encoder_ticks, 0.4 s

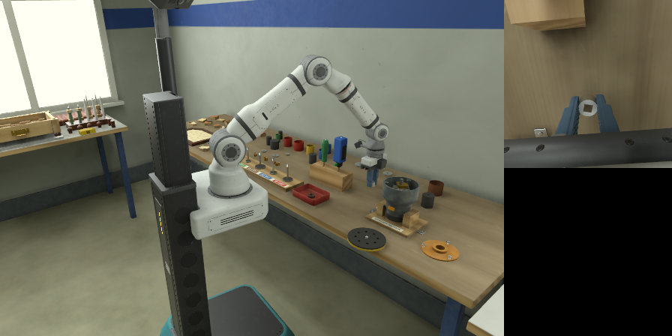R joints 13 48 90 0 41 -112, 642 -138 820, 0 0 -100, 99 15 0, 23. Torso joints 485. Base. Camera -443 -1104 1484, 44 81 -39, 87 -49 -4
2200,2594,3076,2048,2519,772,23,485,0,0,2048

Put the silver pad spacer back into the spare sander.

2262,2515,3083,2049,2590,652,0,485,0,0,2048
